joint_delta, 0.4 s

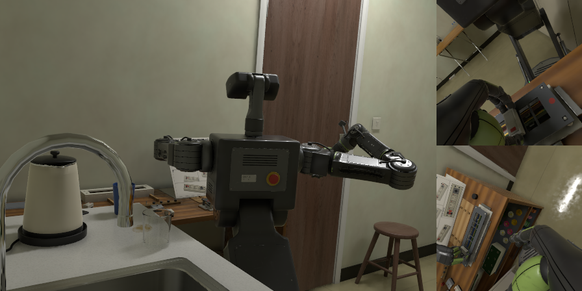R joints 97 126 -74 130 -47 79 -94, 238 -332 243, 14 95 -29, 50 -32 -80, 96, tips 15 -12 123, 21 106 124, 4 106 125, -13 107 122, -28 104 102. L joints 85 12 -89 73 122 -94 -99, 411 -3 54, 0 0 -100, 94 33 0, 39, tips 15 -20 124, 23 -74 125, 6 -73 125, -10 -43 56, -22 -42 50. Torso joints 352. Base. Camera -1381 457 534, 96 -23 -14, -22 -97 6

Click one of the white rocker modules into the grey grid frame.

R500499500499500500500500t500500500i500500500m500500500r500500500l500500500 L492498499497493503498486t501490497i499506499m500506498r500500500l500500500 B500500500
